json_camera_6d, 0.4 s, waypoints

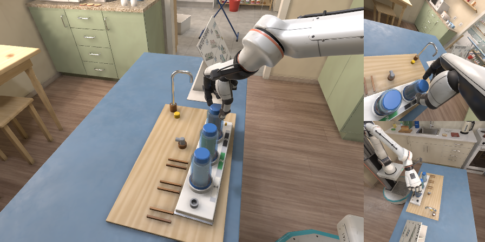R 111 -44 698, 3 75 66, -41 -60 69, 31, tips 21 30 176, 22 103 178, 9 62 105, -14 58 93, -30 55 84. Base. Camera 606, -2 -75 -66
{"arm": {"position": [0.111, -0.044, 0.698], "rotation": [-0.910, 0.297, -0.290, -0.413, -0.595, 0.689], "gripper": 0.031, "thumb": [0.021, 0.030, 0.176], "index": [0.022, 0.103, 0.178], "middle": [0.009, 0.062, 0.105], "ring": [-0.014, 0.058, 0.093], "little": [-0.030, 0.055, 0.084]}, "base": [0.000, 0.000, 0.000]}

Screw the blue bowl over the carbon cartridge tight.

{"arm": {"position": [0.111, -0.046, 0.699], "rotation": [-0.679, 0.497, -0.540, -0.734, -0.445, 0.513], "gripper": 0.031, "thumb": [0.021, 0.030, 0.176], "index": [0.021, 0.103, 0.178], "middle": [0.009, 0.062, 0.105], "ring": [-0.014, 0.057, 0.093], "little": [-0.030, 0.055, 0.084]}, "base": [0.000, 0.001, 0.000]}
